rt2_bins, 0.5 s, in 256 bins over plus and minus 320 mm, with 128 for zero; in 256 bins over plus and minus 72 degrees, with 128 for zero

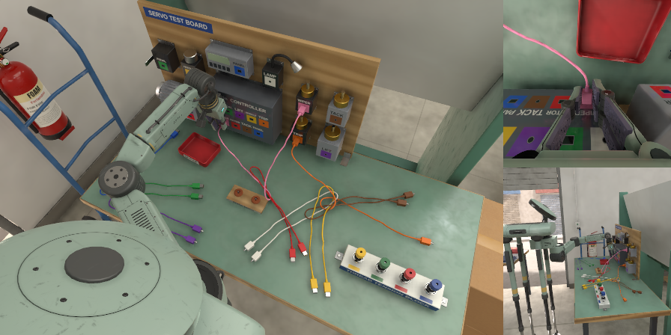R 796 297 86, 22 0 -98, -1 100 0, 17. Base. Camera 144 -228 1008, 48 30 -83, 45 -89 -6

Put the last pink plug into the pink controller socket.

0 126 128 128 127 128 127 187 128 128 128
